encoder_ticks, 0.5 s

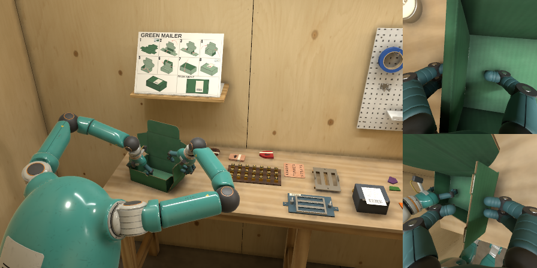R joints 98 74 -51 106 -76 60 -43, 563 -99 940, 25 63 -74, 20 -78 -59, 46, tips 0 -32 129, 12 30 131, -12 31 131. L joints 130 56 -99 107 -101 73 -6, 567 119 826, 35 12 -93, 5 -99 -11, 46, tips 0 32 129, 12 -30 130, -12 -31 131. Torso joints 348. Base. Camera -609 -904 1863, 76 44 -47, 49 -87 -2
3159,2893,1469,3258,1184,2730,1561,46,0,-32,129,12,30,131,-12,31,131,3523,2688,917,3266,898,2882,1974,46,0,32,129,12,-30,130,-12,-31,131,348,0,0,2048

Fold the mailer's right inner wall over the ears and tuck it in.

3066,2993,1541,3163,1335,2789,1350,46,0,-33,130,12,31,131,-12,31,131,3513,2665,903,3251,890,2889,1977,59,0,45,136,12,-30,130,-12,-31,130,348,0,0,2048
